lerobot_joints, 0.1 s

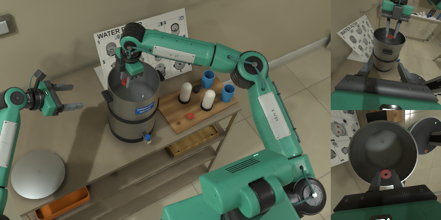R joints 110 1 -99 61 -65 88 -42, 658 92 320, -2 10 -100, -98 -19 0, 31. L joints 76 62 -61 90 133 -69 122, 638 281 329, 15 -87 -47, -99 -17 0, 72. Torso joints 634. Base. Camera -99 349 1374, 48 -27 -84, -36 -93 10
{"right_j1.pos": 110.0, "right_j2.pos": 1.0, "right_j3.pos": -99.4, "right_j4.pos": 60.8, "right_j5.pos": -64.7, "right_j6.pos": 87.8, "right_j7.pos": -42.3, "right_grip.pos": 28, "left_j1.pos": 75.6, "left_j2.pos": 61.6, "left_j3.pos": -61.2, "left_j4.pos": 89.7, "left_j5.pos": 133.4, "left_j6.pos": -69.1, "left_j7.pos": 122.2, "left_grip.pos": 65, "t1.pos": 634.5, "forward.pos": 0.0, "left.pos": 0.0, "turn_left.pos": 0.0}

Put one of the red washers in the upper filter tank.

{"right_j1.pos": 106.5, "right_j2.pos": 2.0, "right_j3.pos": -101.1, "right_j4.pos": 64.0, "right_j5.pos": -67.2, "right_j6.pos": 83.1, "right_j7.pos": -39.6, "right_grip.pos": 1, "left_j1.pos": 75.6, "left_j2.pos": 61.6, "left_j3.pos": -61.2, "left_j4.pos": 89.7, "left_j5.pos": 133.5, "left_j6.pos": -69.1, "left_j7.pos": 122.1, "left_grip.pos": 65, "t1.pos": 634.5, "forward.pos": 0.0, "left.pos": 0.0, "turn_left.pos": 0.0}
